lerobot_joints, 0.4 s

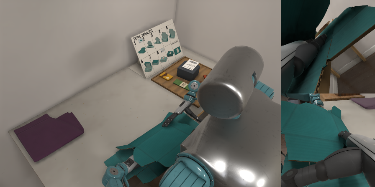R joints 15 53 -28 99 100 -74 -26, 309 -229 857, -56 30 -77, 56 82 -9, 96, tips 75 -29 98, 27 147 92, 7 159 93. L joints 13 27 -32 88 89 -56 -82, 365 75 767, 5 -41 -91, -10 91 -41, 30, tips 56 -104 75, 26 -144 96, 6 -154 101. Torso joints 344. Base. Camera -54 513 1818, 50 -54 -67, -73 -68 0
{"right_j1.pos": 15.0, "right_j2.pos": 52.9, "right_j3.pos": -27.7, "right_j4.pos": 99.3, "right_j5.pos": 99.6, "right_j6.pos": -73.8, "right_j7.pos": -26.4, "right_grip.pos": 100, "right_thumb_x.pos": 74.7, "right_thumb_y.pos": -29.1, "right_thumb_z.pos": 98.0, "right_index_x.pos": 27.0, "right_index_y.pos": 146.6, "right_index_z.pos": 92.2, "right_middle_x.pos": 6.6, "right_middle_y.pos": 159.5, "right_middle_z.pos": 93.0, "left_j1.pos": 13.2, "left_j2.pos": 27.0, "left_j3.pos": -32.2, "left_j4.pos": 87.5, "left_j5.pos": 88.8, "left_j6.pos": -55.6, "left_j7.pos": -82.0, "left_grip.pos": 32, "left_thumb_x.pos": 55.5, "left_thumb_y.pos": -103.5, "left_thumb_z.pos": 75.2, "left_index_x.pos": 25.9, "left_index_y.pos": -144.0, "left_index_z.pos": 96.3, "left_middle_x.pos": 5.6, "left_middle_y.pos": -154.0, "left_middle_z.pos": 101.1, "t1.pos": 343.9, "forward.pos": 0.0, "left.pos": 0.0, "turn_left.pos": 0.0}

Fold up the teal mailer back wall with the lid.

{"right_j1.pos": 16.1, "right_j2.pos": 47.3, "right_j3.pos": -25.5, "right_j4.pos": 86.0, "right_j5.pos": 108.3, "right_j6.pos": -78.8, "right_j7.pos": -40.3, "right_grip.pos": 100, "right_thumb_x.pos": 73.9, "right_thumb_y.pos": -29.0, "right_thumb_z.pos": 98.4, "right_index_x.pos": 27.0, "right_index_y.pos": 146.5, "right_index_z.pos": 92.3, "right_middle_x.pos": -1.2, "right_middle_y.pos": 147.6, "right_middle_z.pos": 107.0, "left_j1.pos": 14.6, "left_j2.pos": 27.2, "left_j3.pos": -35.8, "left_j4.pos": 87.3, "left_j5.pos": 81.1, "left_j6.pos": -54.9, "left_j7.pos": -76.0, "left_grip.pos": 16, "left_thumb_x.pos": 55.4, "left_thumb_y.pos": -103.5, "left_thumb_z.pos": 74.9, "left_index_x.pos": 32.9, "left_index_y.pos": -128.1, "left_index_z.pos": 110.9, "left_middle_x.pos": -2.5, "left_middle_y.pos": -127.0, "left_middle_z.pos": 123.1, "t1.pos": 342.8, "forward.pos": 0.0, "left.pos": -0.1, "turn_left.pos": 0.0}
